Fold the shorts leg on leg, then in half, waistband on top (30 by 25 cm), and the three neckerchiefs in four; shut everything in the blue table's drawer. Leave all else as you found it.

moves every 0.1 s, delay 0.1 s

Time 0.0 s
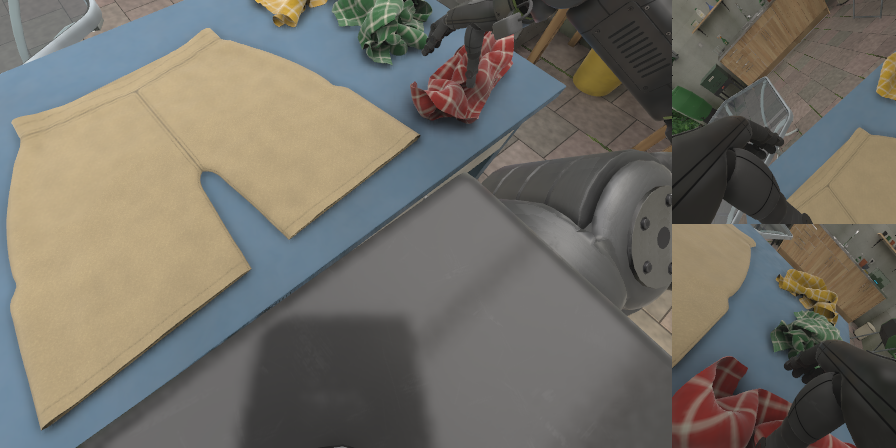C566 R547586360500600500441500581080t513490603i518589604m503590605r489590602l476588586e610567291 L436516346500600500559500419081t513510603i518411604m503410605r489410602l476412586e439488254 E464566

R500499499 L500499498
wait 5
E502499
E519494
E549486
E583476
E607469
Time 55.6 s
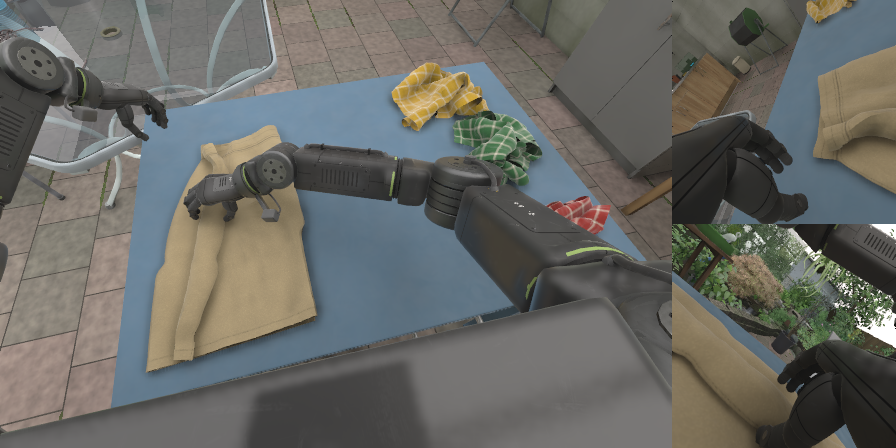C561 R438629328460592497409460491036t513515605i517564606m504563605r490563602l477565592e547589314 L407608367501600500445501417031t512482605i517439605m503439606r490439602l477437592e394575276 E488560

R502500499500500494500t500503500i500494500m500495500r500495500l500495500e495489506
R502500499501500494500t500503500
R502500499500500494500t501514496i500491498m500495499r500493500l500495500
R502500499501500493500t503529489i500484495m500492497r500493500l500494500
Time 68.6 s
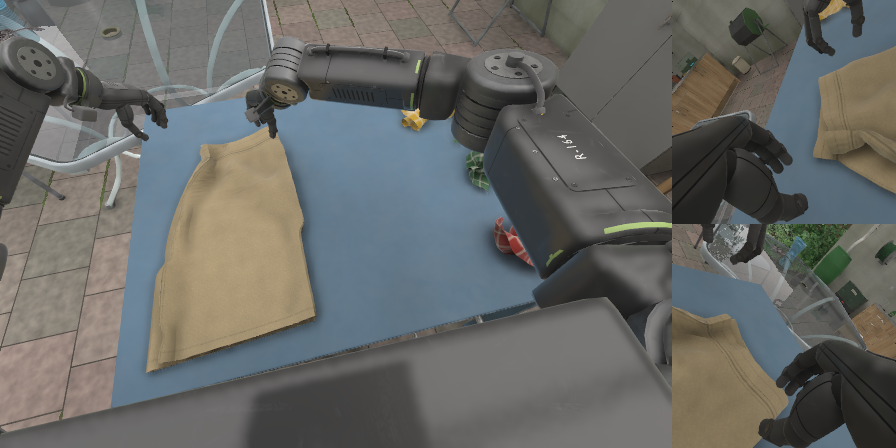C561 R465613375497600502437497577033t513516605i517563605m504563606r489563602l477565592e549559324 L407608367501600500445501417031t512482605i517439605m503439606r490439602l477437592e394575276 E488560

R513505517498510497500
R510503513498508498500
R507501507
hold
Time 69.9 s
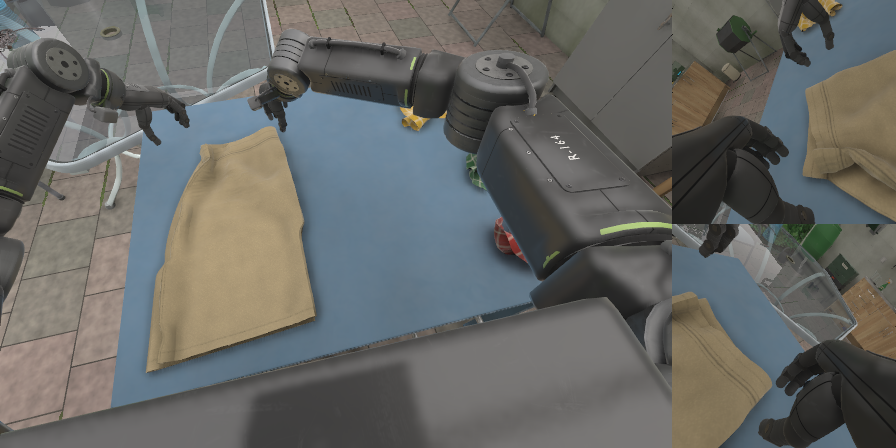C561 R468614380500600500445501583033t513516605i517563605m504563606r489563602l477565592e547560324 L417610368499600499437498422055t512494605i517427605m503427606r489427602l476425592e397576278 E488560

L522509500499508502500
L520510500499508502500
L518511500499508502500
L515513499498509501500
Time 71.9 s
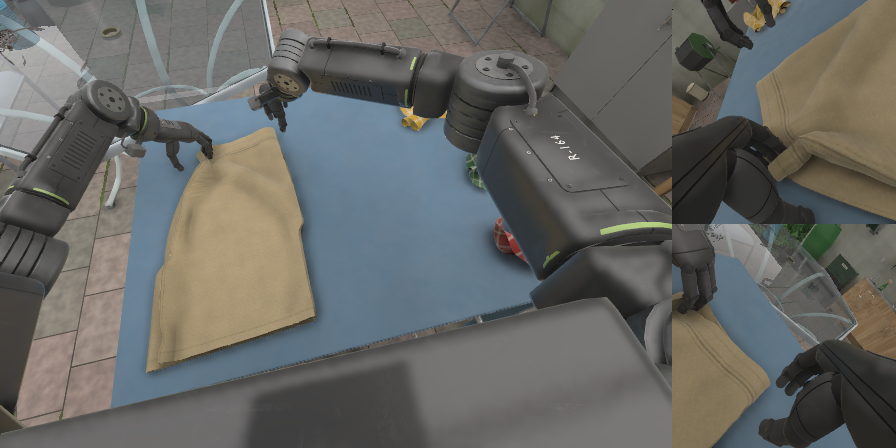C561 R468614380500600499445501583033t513516605i517563605m504563606r489563602l477565592e547560324 L417630366495600495423493437055t512494605i517427605m503426606r489426602l476425592e403581281 E488560

L480499495
L483498496
L486497496
L489495497
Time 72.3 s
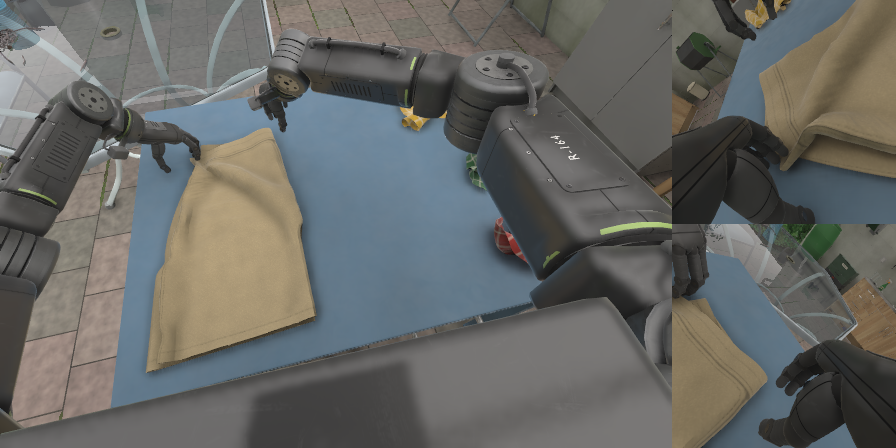C561 R468614380500600499445501583033t513516605i517563605m504563606r489563602l477565592e547560324 L411630365495600496423493437055t512494605i517427605m503426606r489426602l476425592e402580280 E488560

L492494498
L495495498
hold
hold
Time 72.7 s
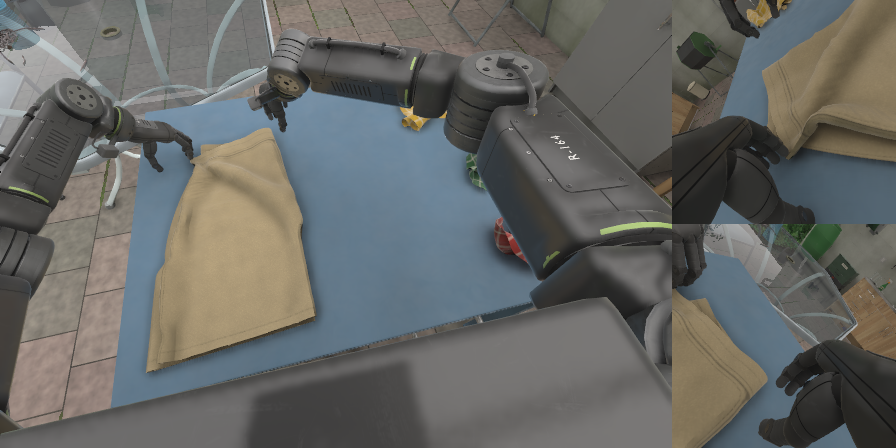C561 R468614380500600500445501583033t513516605i517563605m504563606r489563602l477565592e547560324 L408629364495600495423493437055t512494605i517427605m503426606r489426602l476425592e401579280 E488560

hold
L503494497500498500500
L505490496500496501500
L507487494500495501500
L508488493500494501500
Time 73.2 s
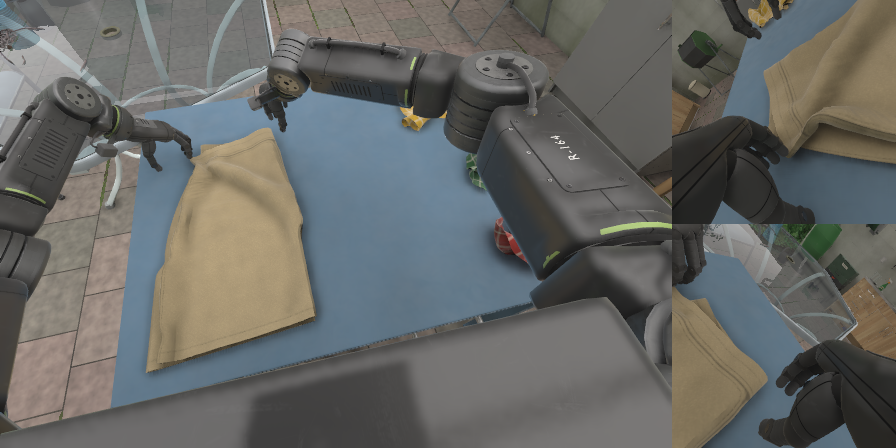C561 R468614380500600499445501583033t513516605i517563605m504563606r489563602l477565592e547560324 L409627364495600495425493435055t512494605i517427605m503426606r489426602l476425592e399579278 E488560

L509490493499494500500
L509492494499493500500
L510495495499493500500e494498495
L511499495500494500500e495500495
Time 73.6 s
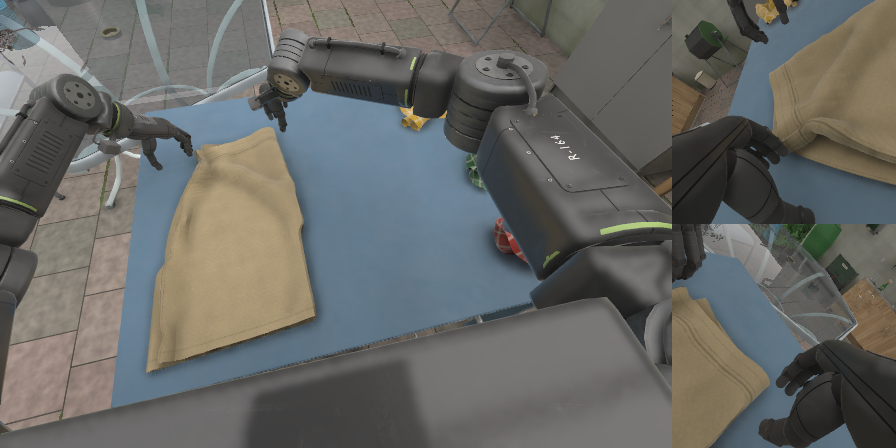C561 R468614380500600499445501583033t513516605i517563605m504563606r489563602l477565592e547560324 L412624362494600494430492429055t512494605i517427605m503426606r489426602l476425592e397580275 E488560

L512503495500494500500e497503495
L513506496500494500500
L511509497500494500500
L508510498500495500500
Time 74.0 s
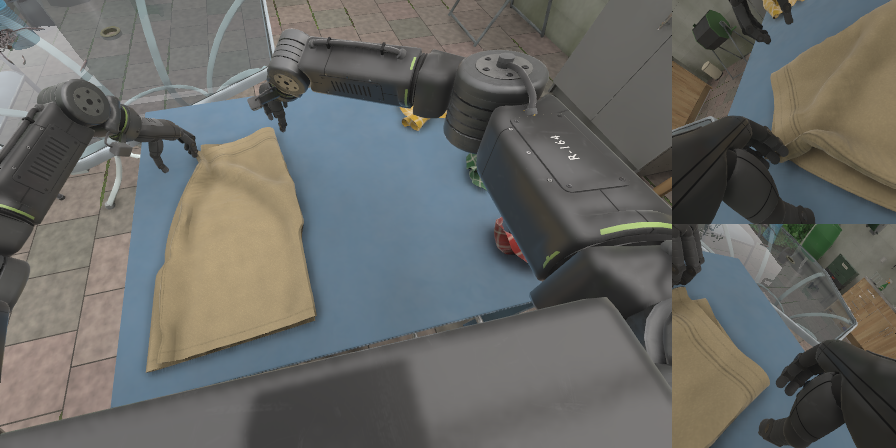C561 R468614380500600499445501583033t513516605i517563605m504563606r489563602l477565592e547559324 L415625361495600494435492424055t512494605i517427605m503426606r489426602l476425592e396581273 E488560

L505511499
L503511499500498500500
L503508499
L502506499i501500500
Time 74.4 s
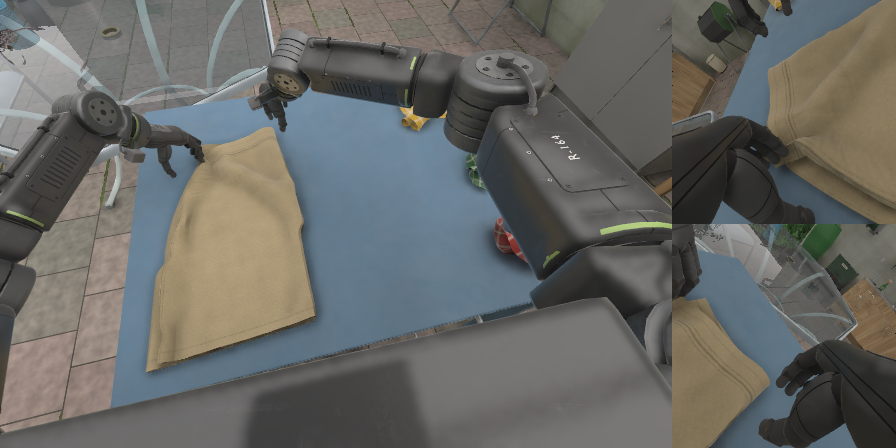C561 R468614380500600500445501583033t513516605i517563605m504563606r489563602l477565592e547559324 L417629361495600493438492422055t512494605i517427605m503426606r489426602l476425592e396583273 E488560

L502503501
L502501502i501499500
L503499504
L504499506
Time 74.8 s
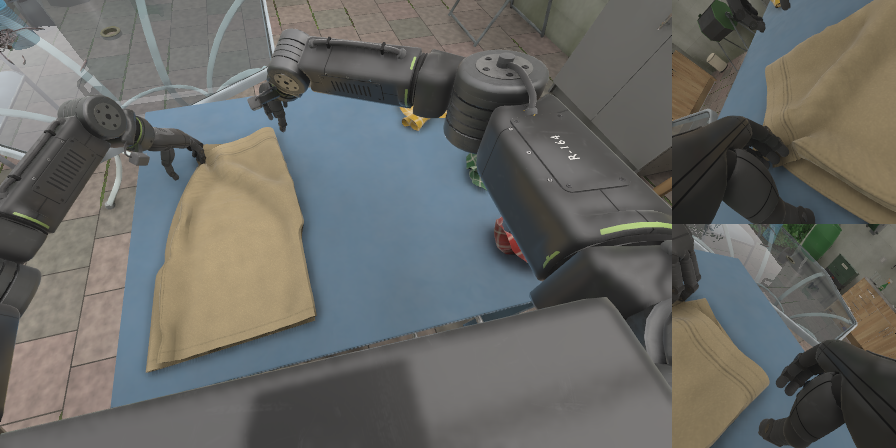C561 R468614380500600500445501583033t513516605i517563605m504563606r489563602l477565592e547559324 L417630361495600493438492422056t512495604i518427605m503426606r489426602l476425592e397583274 E488560

L504499508i500499500
L504499510m500500499
L504499511
L504499512
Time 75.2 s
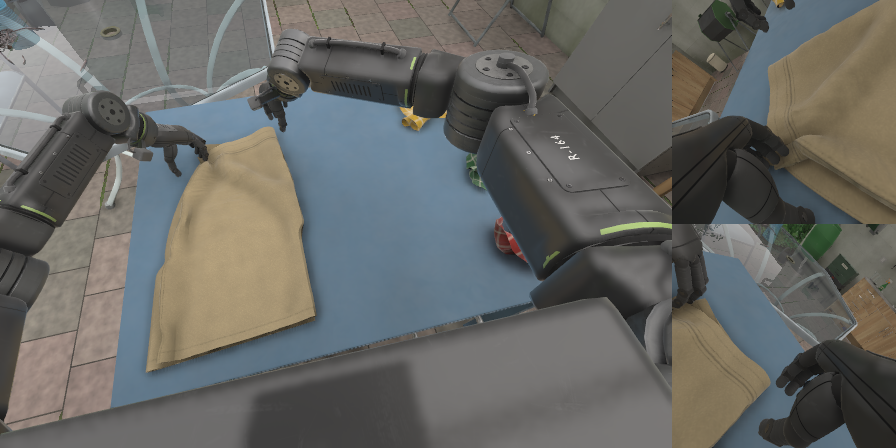C561 R468614380500600500445501583033t513516605i517563605m504563606r489563602l477565592e547560324 L418630364495600493438492422055t512495604i518427605m503427605r489426602l476425592e400582277 E488560

L504499513m500499500
L504499513
L504500514
L503499513i499498500
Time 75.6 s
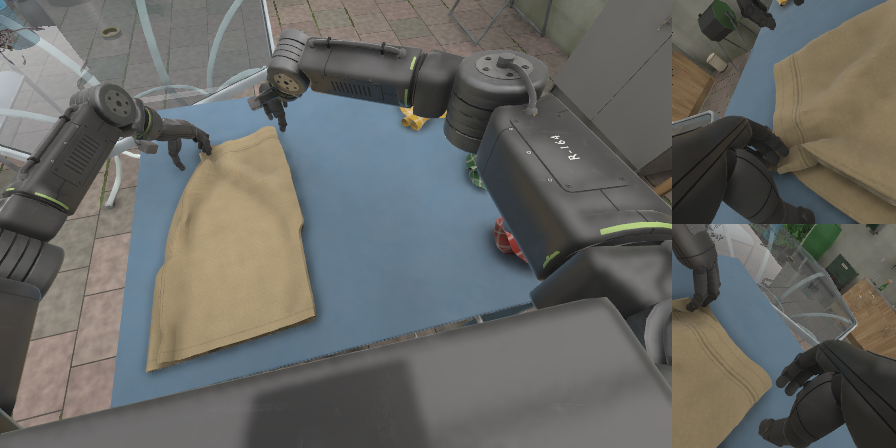C561 R468614380500600500445501583033t513516605i517563605m504563606r489563602l477565592e547559324 L419630369495600493438492422056t512495604i518427605m503426605r489426602l476425592e404581282 E488560

L503499509
Li500499500
Li500501500
hold
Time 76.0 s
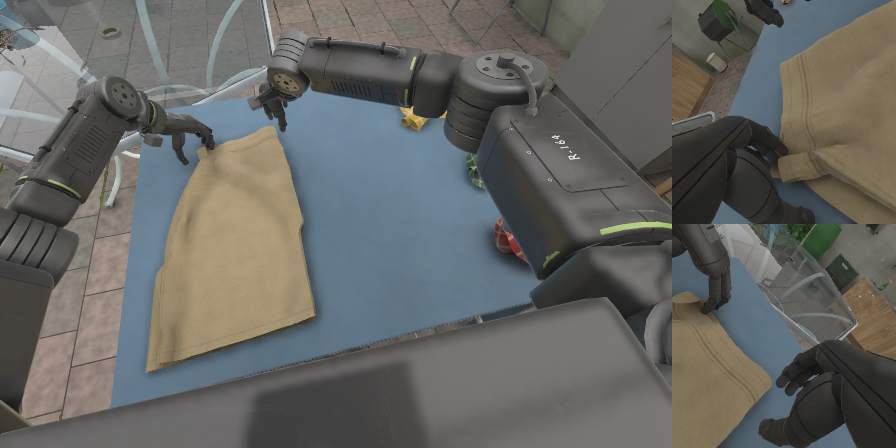C561 R468614380500600500445501583033t513516605i517563605m504563606r489563602l477565592e547559324 L420630372495600493438492422056t512495604i517426605m503426605r489426602l476425592e407580284 E488560

Li500501500
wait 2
R497501500 L501493499501499500500
R494503501501499500500 L501486499501498500500
R491504502 L501480500501497499500
R492504503500498500500 L502480500501497499500
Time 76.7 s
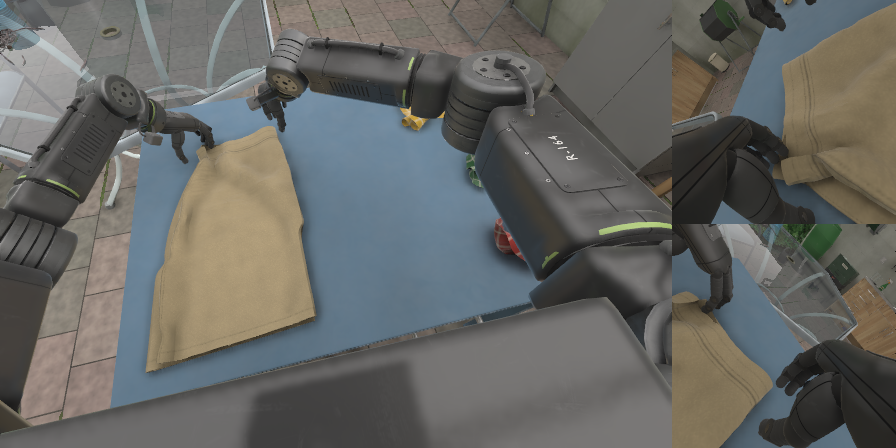C561 R467615380500600500444500583033t513516605i517563605m504563606r489563602l477565592e545560324 L420628372495600494439492421056t512495604i517426605m503426605r489426602l476425592e405579283 E488560

R494503502 L502485500
hold
hold
hold
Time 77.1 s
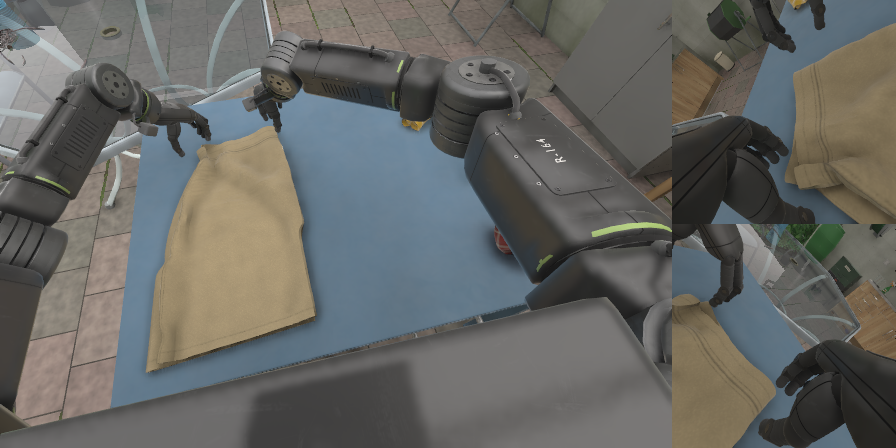C561 R465616381500600499443501582033t513516605i517563605m504563606r489563602l477565592e542561323 L420623373496600494441493420056t512495604i517426605m503426605r489426602l476425592e405578283 E488560

hold
R499500499t500504499i500498500m500496499r500497500l500497500 L503499499501498500500t500497500i500503500m500503501r500503500l500502500
R497502500t500505499m500498499r500495500l500496500 L505499499501495500500t500492500i500508500m500508501r500508500l500508500
R494505500t501517496i500492499m500495499 L506499500502492499500t500488500i500512500m500512500r500512500l500511500
R493506501501499500500t500501500i500497500m500498500 L507499500502489499500t500489500i500512500m500512500r500512500l500511500
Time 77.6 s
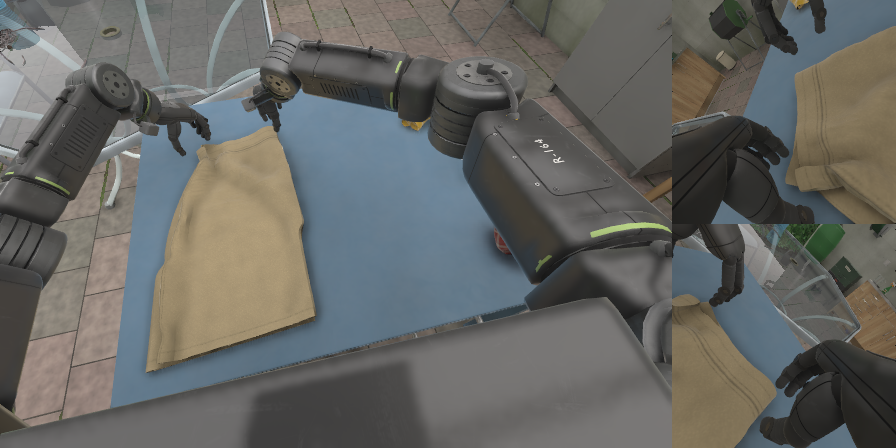C561 R464616381500600499443501582027t513521604i517561605m504560605r489560602l477561592e541561323 L421623373496600495443494418046t512490605i517432605m503432606r489432602l477431592e404579282 E488560

R491507502t501509498i500494499m500497499 L508499501502487499500t501496500i500502500m500501500r500505500l500505500
R491508502t499493502i500501501m500500501 L510499501502486499500t502482496i500509498m500505499r500503500l500504500
R490508502500499500500 L510499501502486499500t500498500i500503500m500503500l500502500
R490508502 L510499501502486499500t500492498i500506499m500504499
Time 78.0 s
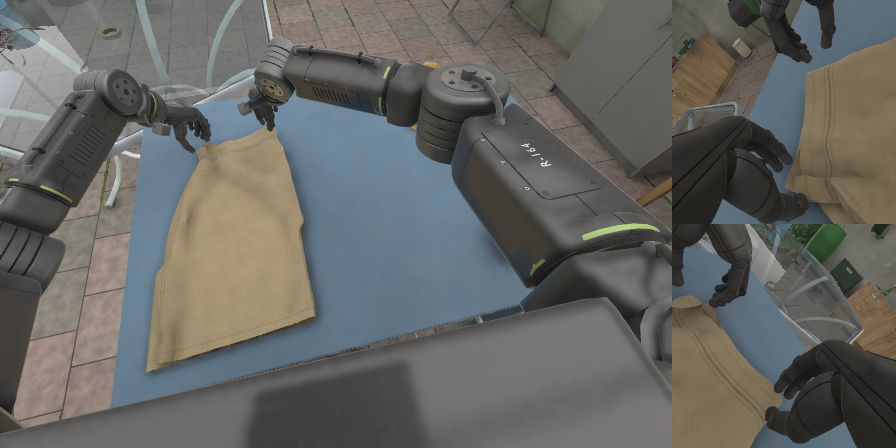C561 R461619382500600500442500582020t513525604i517556605m504558605r489558602l477561592e536563322 L423623373498600497456496410022t514475603i517442605m503440605r490440602l477439592e403581281 E488560

R491508502500499500500i500501500 L510499501502487499500t501482493i500512497m500508498
R491508501 L509499501502487499500t499504501i500498500m500501500
R493507501500499501500 L508499501502489499500t499510503m500498501
R494505501 L507499500502491500500i500492502
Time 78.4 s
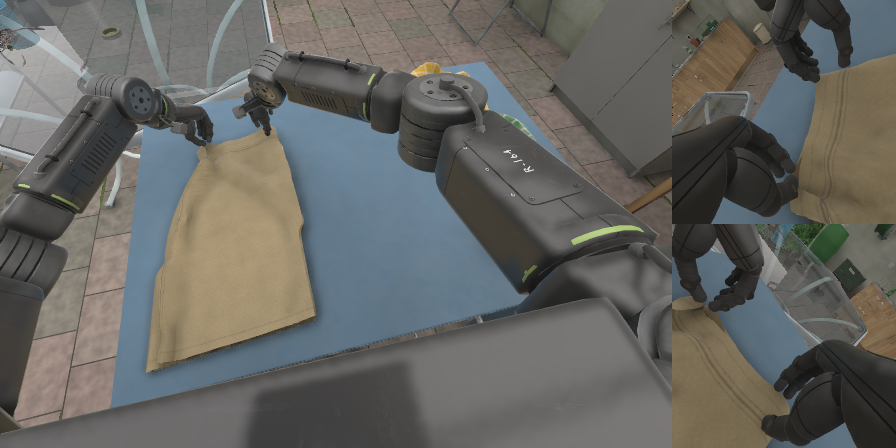C561 R457622383501600499441501581025t512520605i518558606m504558606r489558602l477561592e530565320 L426623374500600499470499405012t513470602i517447604m503445604r490441602l477440592e403582280 E488560

R496503500501499500500 L505499500502494500500
R499501499 L503499499501497500500
hold
L501499499
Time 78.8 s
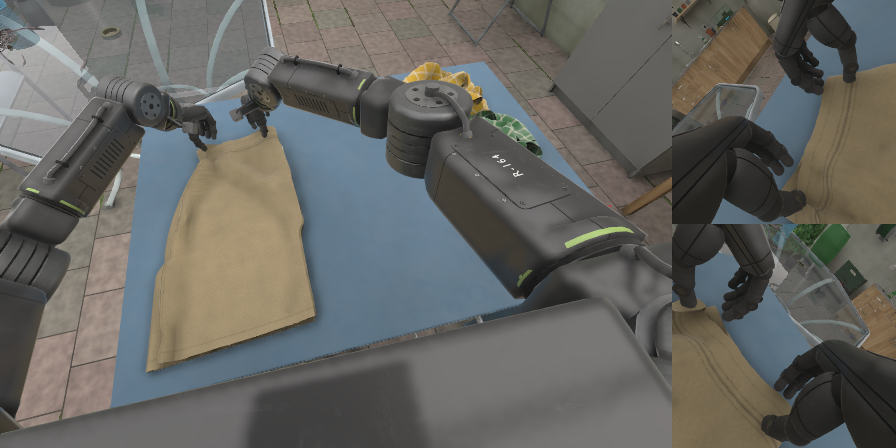C561 R456623384500600500441500581025t512520605i518558605m504558606r489558602l477561592e528566319 L428623374500600500477500403025t512479605i517442605m503442605r490441602l477440592e403583279 E488560

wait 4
R501498498
hold
hold
hold
R501501499 L501501499
R501504499 L501504499
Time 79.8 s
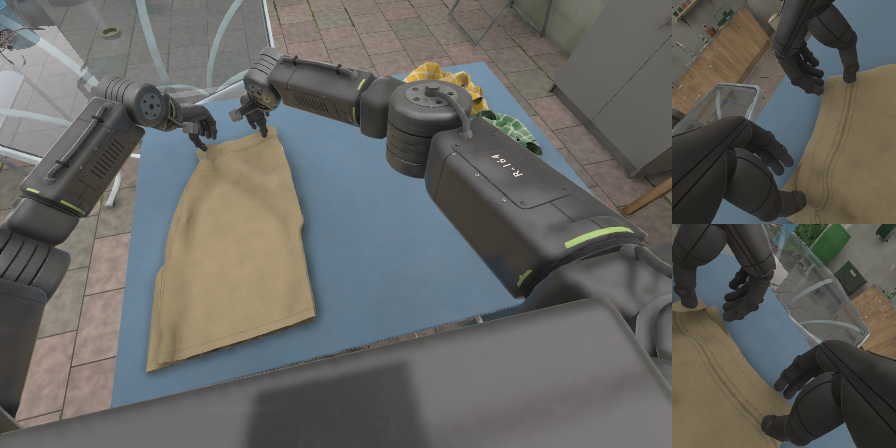C561 R456623384501600500441500580025t512520605i518558605m504558606r489558602l477561592e528566319 L428623374500600500477500403025t512479605i517442605m503442605r490441602l477440592e403583279 E488560

R501508500 L501508499e502500502
R502510500 L501511499
R502512501 L501512499
R501512500 L502513499
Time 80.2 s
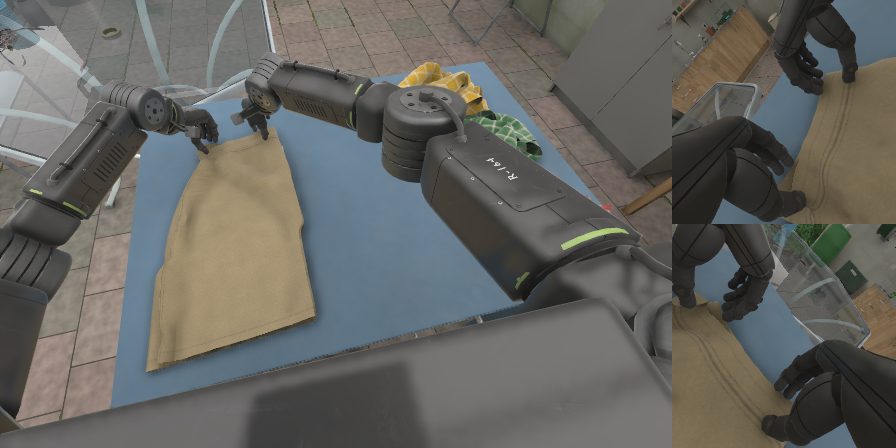C561 R456627385501600500441500580025t512520605i518558605m504558606r489558602l477561592e527567318 L428627374500600500477500403025t512479605i517442605m503442605r490441602l477440592e404584279 E488560

R501513500 L502512500
R501512500 L502512500
R501511500 L502511500
R501508500 L502509499
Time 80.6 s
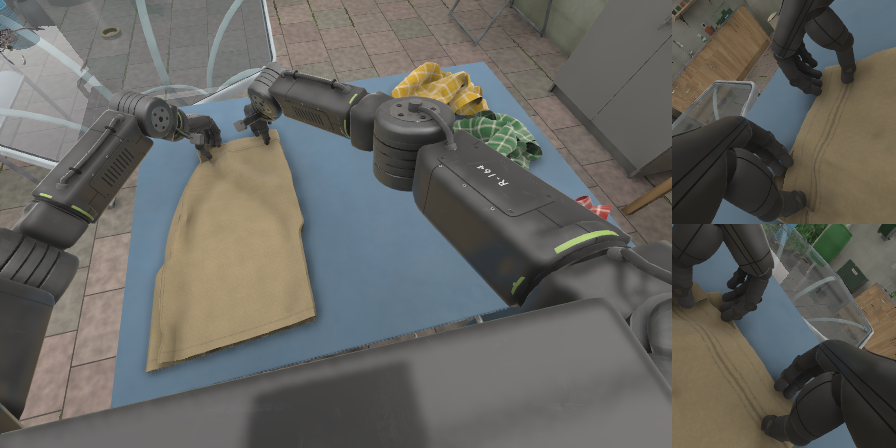C561 R456631385500600500441500580025t512520605i518558605m504558606r489558602l477561592e523570317 L428631375500600500477500403025t513479605i517442605m503442605r490441602l477440592e405585279 E488560

R501505499 L501506499
hold
Rt500501500
hold
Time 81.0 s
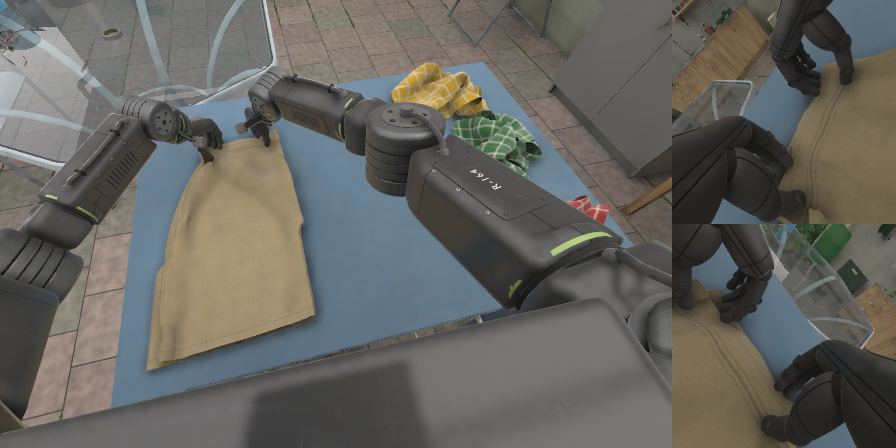C560 R455632386501600500441500580025t512520605i518558605m504558606r489558602l477561592e521570316 L428632375500600500477500403025t512479604i517441605m503442605r490441602l477440592e405586280 E488560

L500503499
Lt501501500i500501500
Rt500506500i500494500m500494500r500495500l500495500 Lt500495500i500505500m500505500r500506500l500505500
R502502499 L500503498
R502502498t500506500i500494500m500494500r500495500l500495500 Li500506500m500505500r500506500l500506500
R503502498t500507499i500494499m500494499r500495500l500495500 L500503497t500495500i500506500m500505500r500506500l501506500
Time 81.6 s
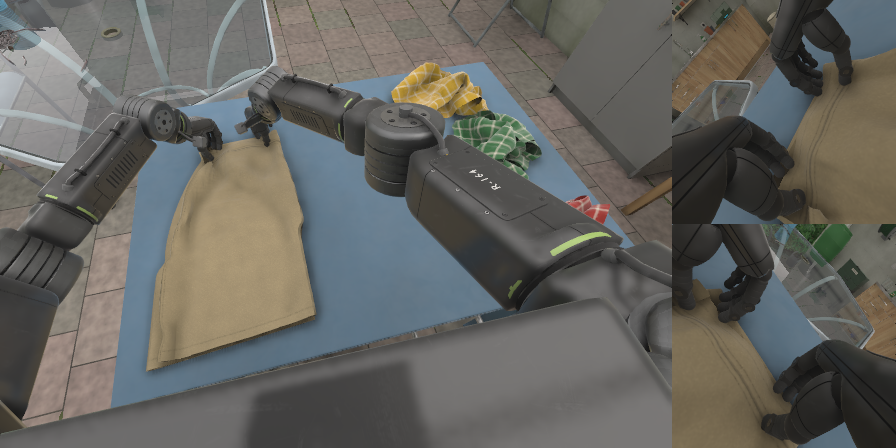C560 R455632386501600500441500580019t513522605i518553606m504554606r489554602l477556592e522570317 L428632375500600500477500403019t512477605i517444606m503446605r489446602l476444592e405586280 E488560

R503502498t500507499i500493499m500494499r500495500l500495500 Lt500495500i500507500m500505500r500506500l501506500
R503502498i500494500m500494500r500495500l500495500 L499503497t501494500i500508500m500506500r500506500l500506500
R503502497t500502499i500495500m500495500r500495500l500495500 L499503497t501493500i500509499m500506500r500506500l500506500
Ri500494500m500495500r500495500l500495500 L499504497t501492499i500510498m500506499r500506500l500506500
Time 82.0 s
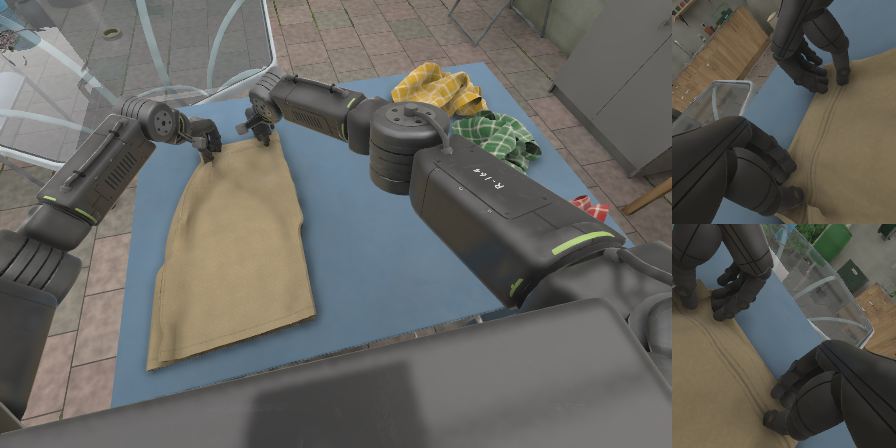C560 R456632385501600500441500580009t513525605i518548606m504547606r489548602l476550592e524570317 L428632375500600500477500403012t512474605i518449607m503452606r489453603l477452592e404586280 E488560

R502502497i500493499m500494500r500495500l501495500 L499504497t500497499i500510498m500507499r500506499l500506500
R503502497i500492498m500494499r500494500l501494500 L500504497i500509498m500507499r500506499l500506499
Rt500501500i500493498m500493499r500494500l500494500 L500504496m500507499
R504502497t501518495i499489496m500495497l500495500 Lt501489497i499507498m501503498
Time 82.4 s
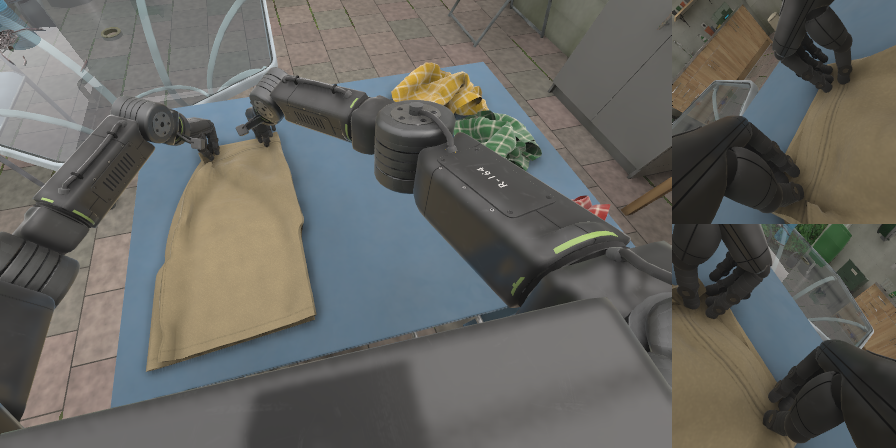C560 R456632384500600500441500580006t513524605i518543606m503542606r489542603l477543592e525570318 L428632374500600501477501403003t513473605i518457606m503457606r489460602l476459592e404586279 E488560

Rt503534485i497482491m501491494e502498501 L499503496t503473489i498514494m501507495
Rt506543474i496477486m502487491 Lt506460477i497521488m502511492
Rt506535477m501487492 Lt506459473i497525486m501513493
Rm501488493 Lm502512493
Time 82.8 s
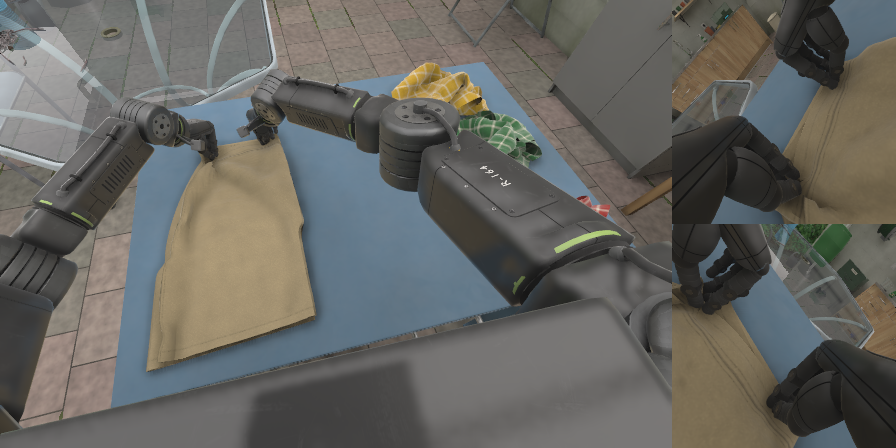C560 R457632384500600500441500580000t511539601i518536603m503540604r489538602l477540592e526570318 L428632373500600501477501403000t513468604i517457606m502459605r489461602l477461591e403586278 E488560

Rt508530479m502487493 Lt506460473i497526485m502512493
Lm501512493
R502500499 Lm501513493
R502497498m502487493 L500499497
R502492497501500501500 L500495497501500501500t506460473i496527485
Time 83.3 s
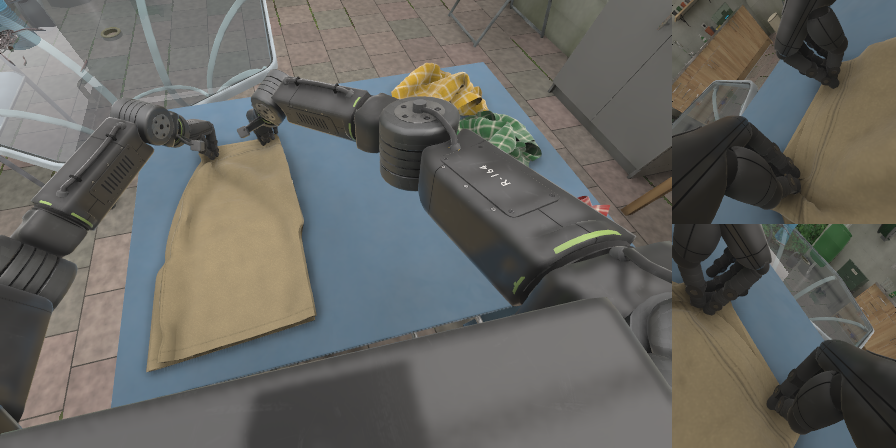C560 R457632384500600500441500580000t511539601i517536603m503539605r489538602l477540592e526570318 L428632373500600501477501403000t513467604i518457606m503460605r489461602l477461591e403586278 E488560

R503487496503500501500t508530479 L501490496503500501500t506460472i496527484
R503483495504500502500 L501485495504500501500t506464474
R503480494504500502500 L502481494504500501500t507472479m501511493
R503479494504500502500 L502478494504500502500t507474481i497518488
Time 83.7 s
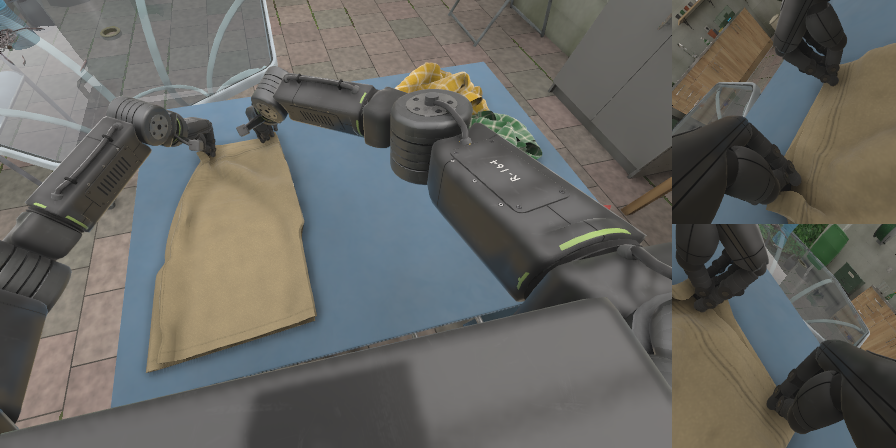C561 R457628383499600503441497580000t511539601i517536603m503539605r489538602l477540592e532567320 L428629372500600504477503403000t511454599i517465603m503462604r489462602l477461591e401586275 E488560

R502478495504500501500 L502478495504500502500
R502480495504500501500 L502480495504500501500m501511493
R502482495503500501500 L502483496503500501500
R502485496503500501500t505521488i498489494m501494495r500504500l500504500 L502486496503500501500
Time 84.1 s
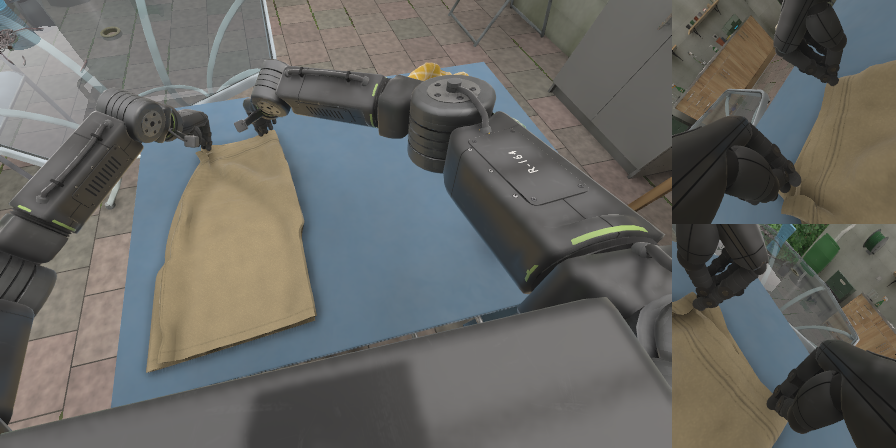C561 R457622382498600508441492580000t511539601i517536603m503539605r489538602l477540592e537564322 L428622371498600508477507403000t512453599i517465603m504462605r489462602l477461591e398585274 E488560

R502490497t503515492i499493497m501496497 L502490497
Rt502510495i500496498m500498498 L501494498t506477484i498514491m501508495r500496500l500496500
R501498498t502506497i501497499m500498499 Lt504484491i499510493m500505496
Rt501497500i502502501m499500500 Lt503491496i500506495m500503497
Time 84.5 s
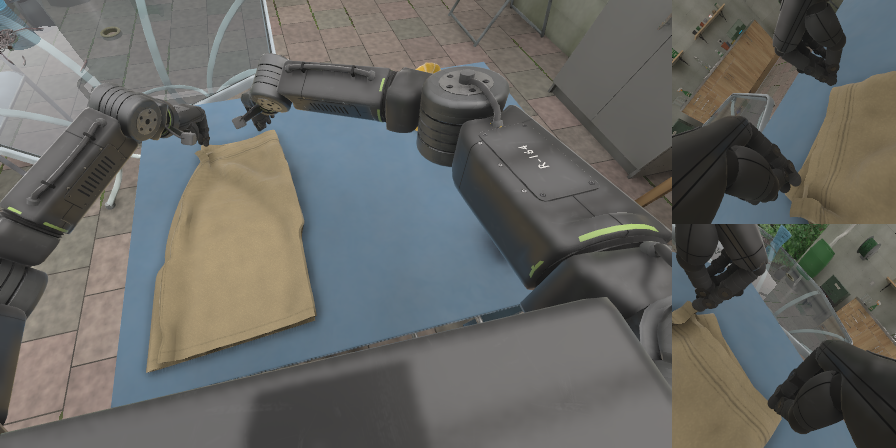C561 R458619381497599510441490580000t511539601i518538604m503541605r489542602l477543592e538563322 L428619370497599510477509403000t511453599i517464603m503461605r489460602l477459591e397584273 E488560

Rt500494501i501503501m500501500 Lt502501502i501501497m501501499
Lt502508505i503497499m501499500
R501500499t500494501i501504501m500503501r500502500l500503500 Lt501510506i503496501m501498501r500498501l500497501
R501500500499500500500t500486502i502513503m499512502r500509501l498511502 L501500500t499522507i503485504m500488502r499488502l498489502
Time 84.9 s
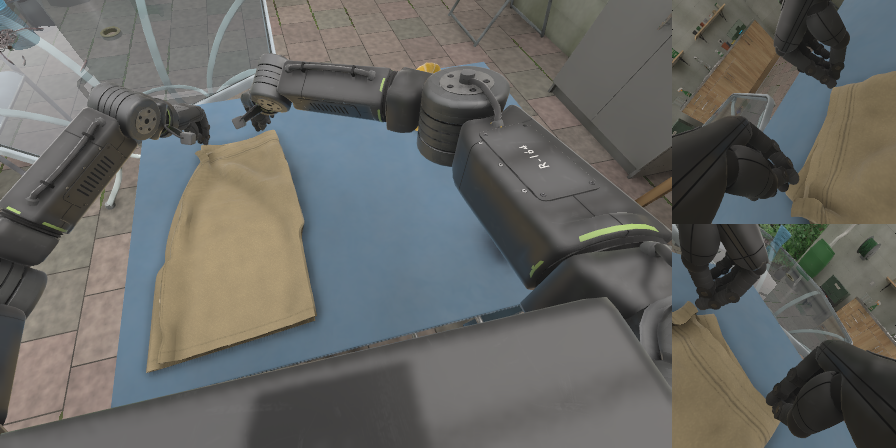C561 R458619381497599510441490580000t510536601i519539605m503542605r489542602l477543592e539563322 L428619370497599510477509403000t511453600i518462601m502459605r489458602l477457591e397584273 E488560

R500501500t500477502i502527504m500523502r499523501l498520501 L502501500499499499500t498534505i504475503m498476502r499479501l499478501
R500501500498500500500t500478501i501526502m501523500r500525500l500521500 L502502501498499499500t498539504i502471501m500474500r500477500l501478500
R500502499t501485500i500520499r501517499 L502502500498498499500i500479500m501484499r501485499l501485499
R500502499498500499500t501493500i499513498m501508498l501509498 L501502501t501512499i498491500m502492499r501492499l502492499
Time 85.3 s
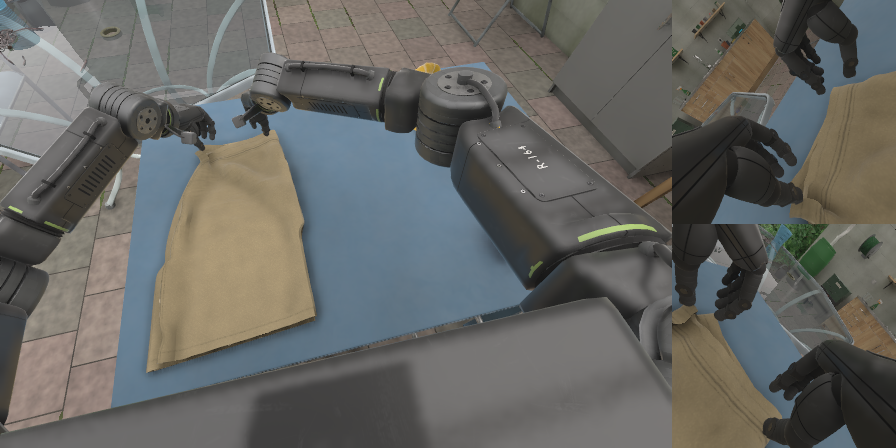C561 R457619381497600508441492580038t510512604i521562609m503565607r489566603l475565593e537564322 L428620370498600509478508403037t510485607i522435604m502435606r489435603l476434593e398584274 E488560

R500502499i498509498m500503499l501505499 L502502500498499500500t501504499l501496499
R500502500498501499500i498502498 L502502501498499500500t501501499i498500501
R500502500t501500501 L502502501498498499500t501500499
R500502500498501500500t501501501i499498499 L501502501498498499500
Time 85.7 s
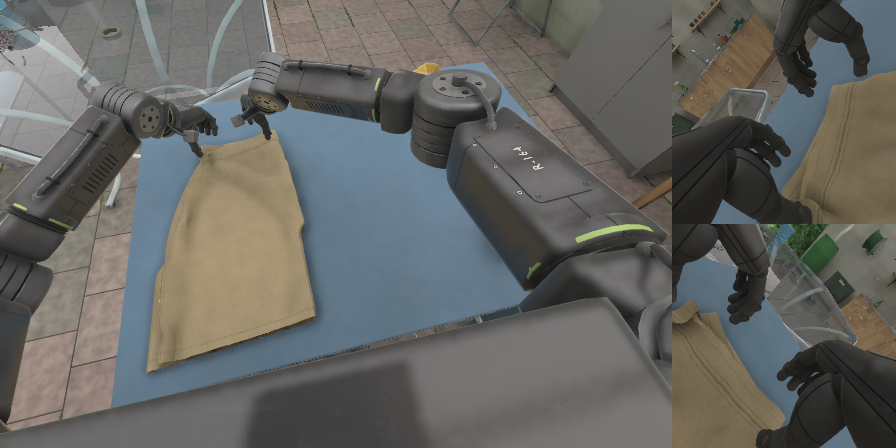C561 R457620381498600506441494581049t511508604i519570606m503570605r490570603l476572592e536564322 L429621371498600507479506402049t511492605i519430605m503430606r489430603l477428592e399584275 E488560

R499502500498500500500 L501502501498498499500m500500499
R499502499497500499500 L501501501498499500500t501500500i499500500
R500502500 L502502501498499500500
R500502500498500499500 L502502501498499500500
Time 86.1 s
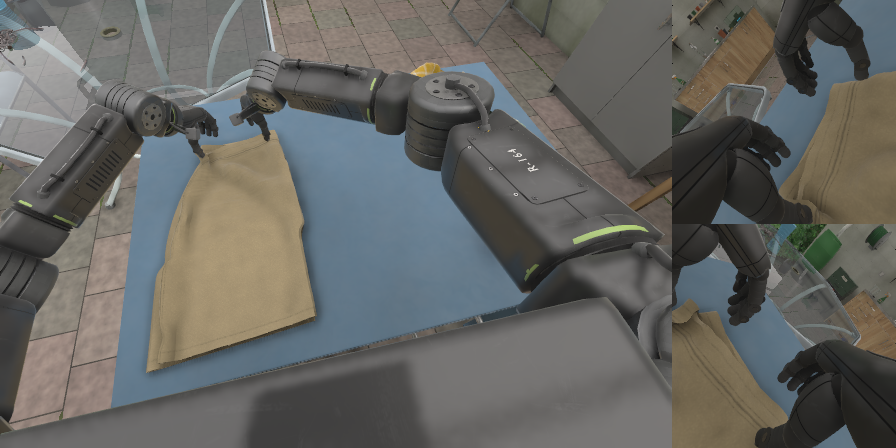C561 R456621382499600503441497581048t512509605i518570606m503570605r490570603l476572592e533564321 L429622371499600504481504402049t512491605i518430605m503431605r489430603l477428592e400584276 E488560

R500502500498500500500 L502502500498498499500
R500502499498501500500 L502501500
R500502499 L501501500498499499500
R500501499499501500500 L501501501498499500500
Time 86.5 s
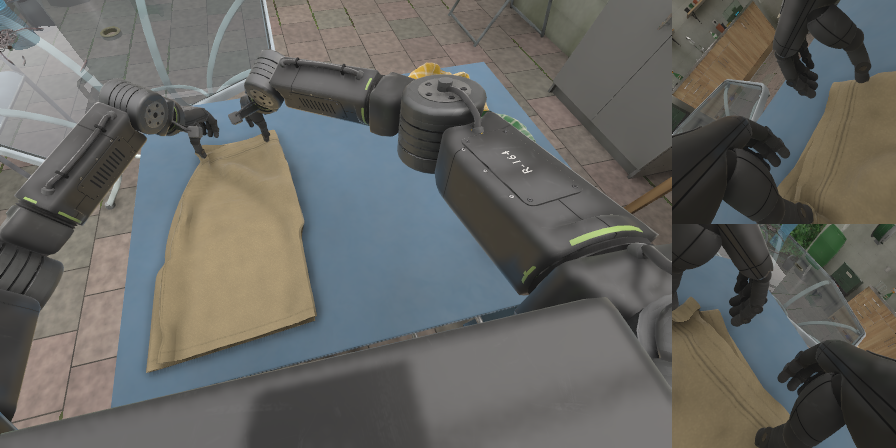C561 R456622382500600501442499581048t512509605i518570606m503570605r490570603l476572592e532565321 L429622372500600502483502402049t512491605i518430605m503430605r489430603l477428592e401584277 E488560

R500501500499500500500 L501501500
R501500499
hold
hold
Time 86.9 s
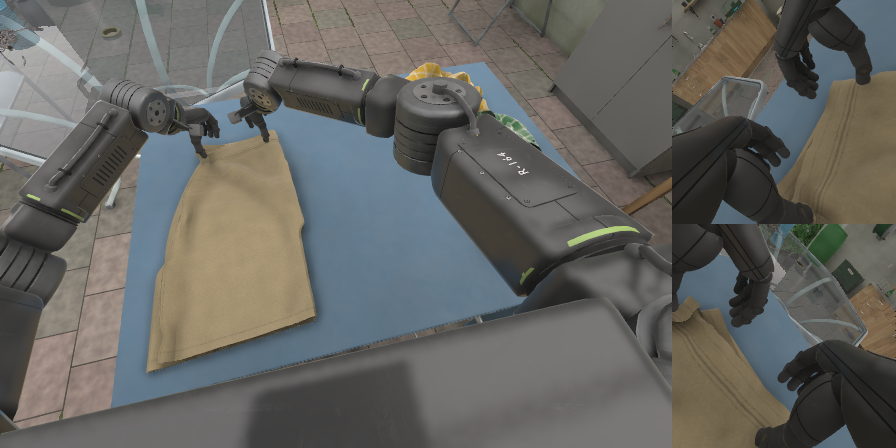C561 R456623382500600500442500581048t512509605i518570606m503570605r490570603l476572592e531565320 L429623372500600500483500401049t512491605i518430605m503430605r489430603l477428592e402584278 E488560

hold
R501502499 L501502499
R501505499 L501505499
R501508499 L501508499
R501510499 L501510499
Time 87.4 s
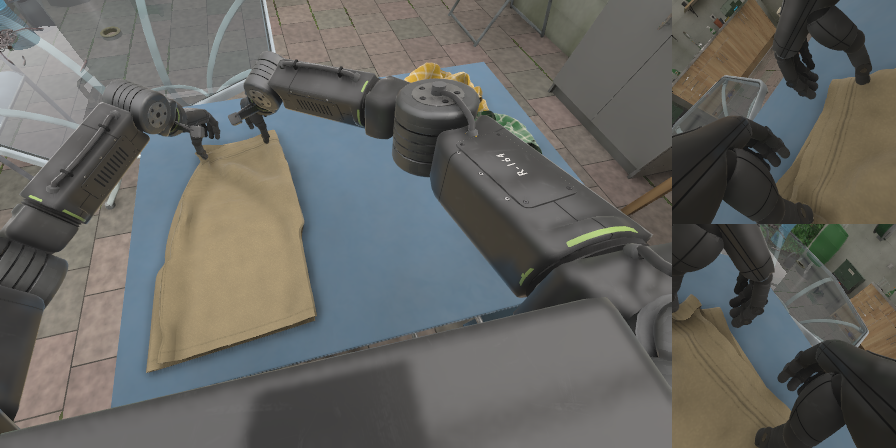C561 R456624382500600500442500581048t512509605i518570606m503570605r490570603l476572592e530566320 L429624372500600500483500401049t512491605i518430605m503430605r489430603l477428592e402585277 E488560

R502512498 L501512499
R502513498 L501513499
R502513499 L501513499
R501513499 L501513499
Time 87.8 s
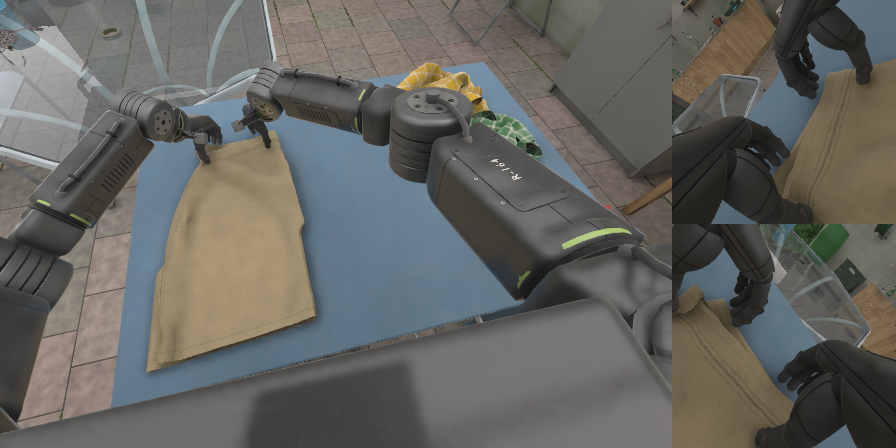C561 R456629382500600500442500581048t512509605i518570606m503570605r490570603l476572592e529568319 L429629372500600500483500401049t512491605i518430605m503430605r489430603l477428592e403586277 E488560

R501512498 L501511499
R501509498 L501509499
R501505498 Li500501500r500501500l500502500
Lt501494499i500505500m500502500r500505500l500506500
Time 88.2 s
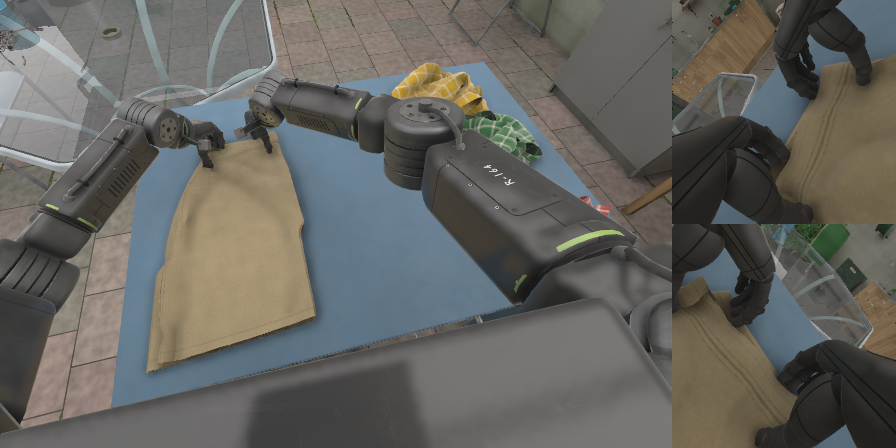C561 R456632382500600500442500581048t512509605i518570606m503570605r490570603l476572592e528570318 L429632372500600500483500401049t512491605i518430605m503430605r489430603l477429592e404588277 E488560

Lt501487499i500508500m500504500
Rt501500500 Lt501486498i500509499m500505499r500505500l500505500
Lt500490499m500505500r500506500l500505500
Lt500495499i500504500m500505500r500507500l500506500
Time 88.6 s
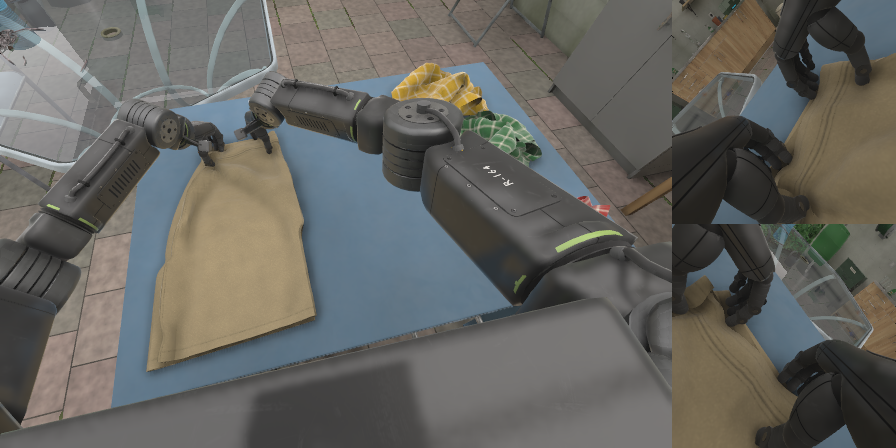C560 R456632382500600500442500581047t512509604i518570606m503570605r490570603l476572592e527570318 L429632372500600500483500401033t513482604i518439604m503435605r489437603l477436592e404588277 E488560

Rt501499500 L501501500t500498500l500505500
Lt500499500r500504500l500504500
Lm500502500r500503500l500503500
R501500499500500499500t500499500 Lt500499500
R501500499499500499500 L501501501498500500500t500499500r500502499
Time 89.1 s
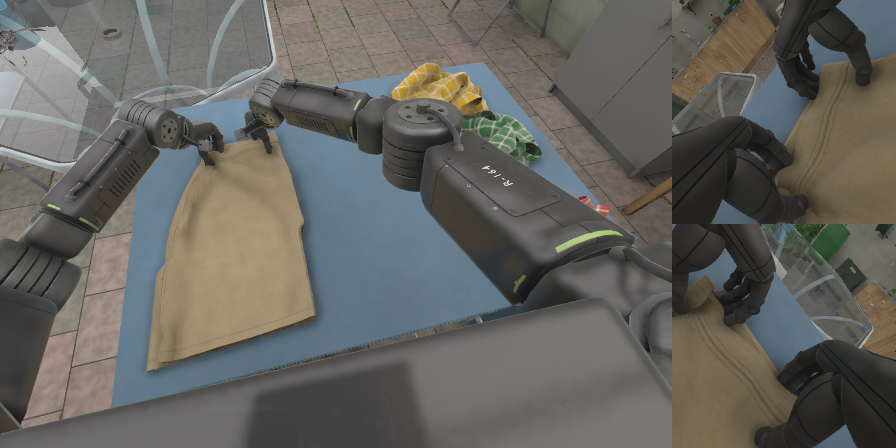C561 R456632382500600500442500581048t513509604i518570606m503570605r490570603l476572592e527570318 L429632372500600500483500401031t513483604i518440605m503439605r489443603l477442592e404588277 E488560

R501500499498500498500 L501501502497500500500l500501500
R501501499497500498500 L501502502496500501500t500499500
Lr500501500l500501500
hold
